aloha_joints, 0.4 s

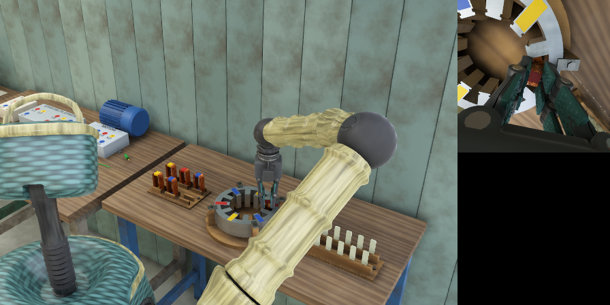R joints 137 35 33 101 -55 -64 30, 754 -267 98, 0 -2 -100, 15 -99 1, 18. Torso joints 499. Camera -533 -434 1007, 85 19 -50, 21 -98 -1
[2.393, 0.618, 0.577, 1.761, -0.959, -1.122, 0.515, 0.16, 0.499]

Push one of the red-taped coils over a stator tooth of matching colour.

[2.401, 0.608, 0.562, 1.763, -0.976, -1.124, 0.523, 0.00, 0.499]
